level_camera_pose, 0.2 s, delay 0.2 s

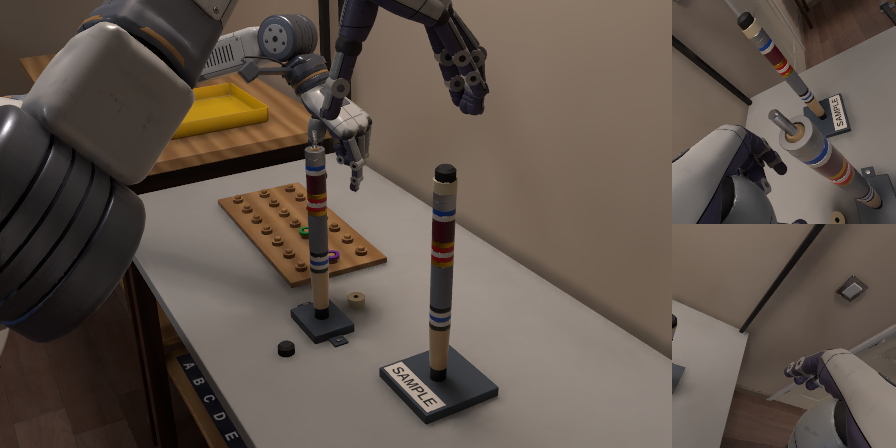R 48 197 639, 0 100 0, 98 0 19, 96, tips 15 -12 123, 21 106 124, 4 106 125, -13 107 122, -28 104 102. L -9 449 1070, 0 100 0, -76 0 65, 31, tips 15 -15 124, 15 -79 126, 7 -43 74, -10 -40 66, -21 -39 59. Base. Camera 1424, -1 44 90, 100 3 0
R512549410500600500598500519096t500500500i500500500m500500500r500500500l500500500 L498612517500600500424500565031t500500500i500500500m500500500r500500500l500500500 B500500500

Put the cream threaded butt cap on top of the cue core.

L502637520500600500424500565031m500500499
